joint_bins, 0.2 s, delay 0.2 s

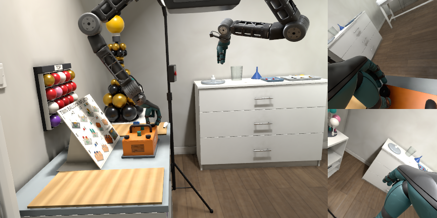R joints 5 43 -47 134 0 -82 61, 371 -139 394, 0 0 -100, 100 -1 0, 96, tips 15 -12 123, 21 106 124, 4 106 125, -13 107 122. L joints -18 59 -71 93 -88 -20 114, 70 261 105, -1 1 -100, -67 74 1, 31, tips 15 -23 125, 24 -70 125, 6 -69 126, -10 -40 64. Torso joints 646. Base. Camera -1239 100 476, 97 7 -22, 6 -100 -6

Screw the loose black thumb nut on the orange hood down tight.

128 128 128 128 128 128 128 255 128 128 128 128 128 128 128 128 128 128 128 128 109 109 146 129 161 82 145 80 128 128 128 128 128 128 128 128 128 128 128 128 128 128 128 128
